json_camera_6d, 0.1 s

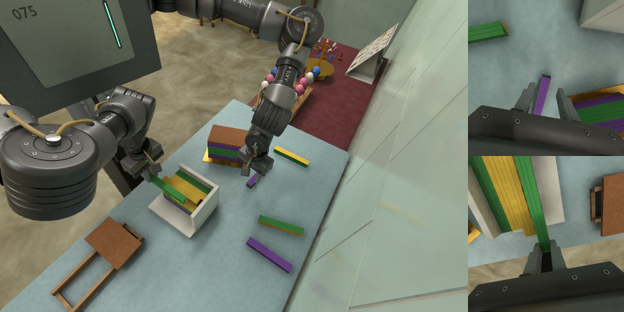R -266 63 719, -6 61 79, -55 64 -54, 18. L 63 69 799, -5 61 79, -77 -53 35, 43. Base. Camera 741, 5 -61 -79
{"right": {"position": [-0.266, 0.063, 0.719], "rotation": [0.830, 0.469, -0.301, -0.554, 0.637, -0.536], "gripper": 0.018}, "left": {"position": [0.063, 0.069, 0.799], "rotation": [-0.634, 0.591, -0.499, -0.771, -0.528, 0.355], "gripper": 0.043}, "base": [0.000, 0.000, 0.000]}

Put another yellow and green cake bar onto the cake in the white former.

{"right": {"position": [-0.266, 0.063, 0.719], "rotation": [0.830, 0.468, -0.302, -0.554, 0.637, -0.536], "gripper": 0.016}, "left": {"position": [0.063, 0.069, 0.798], "rotation": [-0.634, 0.591, -0.500, -0.772, -0.528, 0.355], "gripper": 0.043}, "base": [0.000, 0.000, 0.000]}
